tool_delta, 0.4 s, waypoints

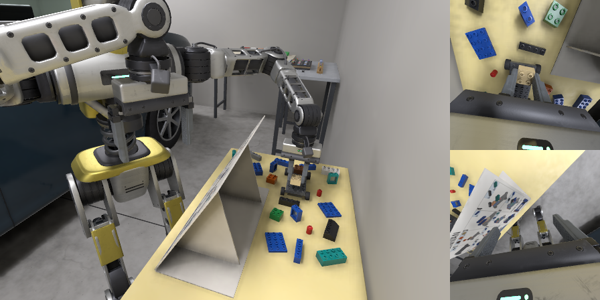R -117 212 427, 0 100 0, -80 0 -60, 110. L 240 453 707, 0 100 0, -94 0 35, 30. Base. Camera 532, 1 45 89, 100 -3 0

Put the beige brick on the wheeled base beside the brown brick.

R500500500 L422500500501499495488 B500500500
